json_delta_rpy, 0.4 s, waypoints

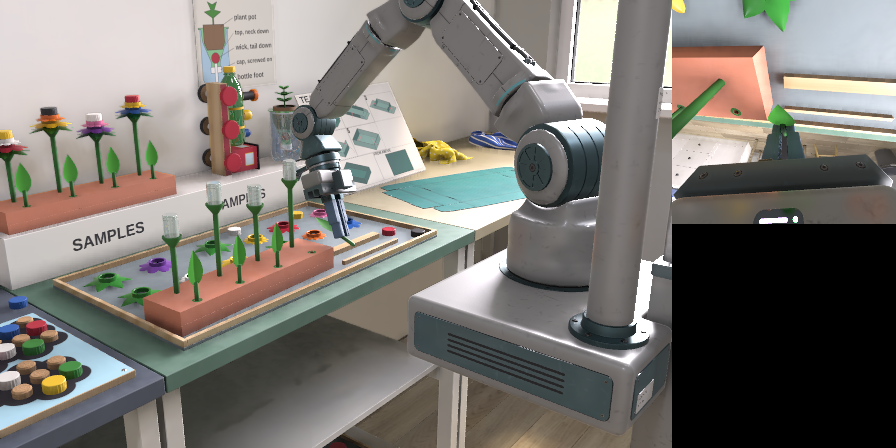R 522 -37 851, -43 12 -90, 10 -98 -18, 7. Base. Camera -346 907 1267, 65 -70 -30, -73 -68 -1

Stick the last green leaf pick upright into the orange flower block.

{"arm": {"position": {"x": -5.6, "y": 26.5, "z": 24.2}, "rotation": {"roll": 1.1, "pitch": -26.3, "yaw": 0.4}, "grip": 0.05}}
